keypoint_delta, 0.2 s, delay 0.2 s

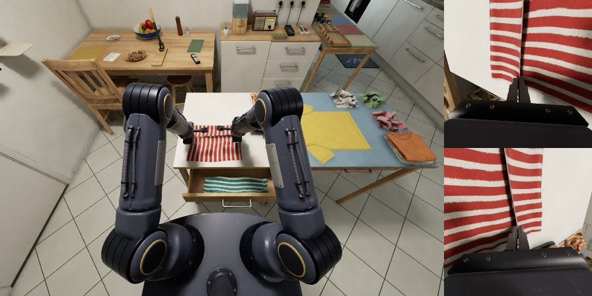R 75 724 577, 0 87 50, 0 -50 87, 2. L -169 724 565, 0 87 50, 0 50 -87, 2. Base. Head 0 56. Camera 1572, 0 83 56, 100 0 0

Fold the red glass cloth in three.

R500499492500506489500493512 L500499494500506490500495509 B500500500
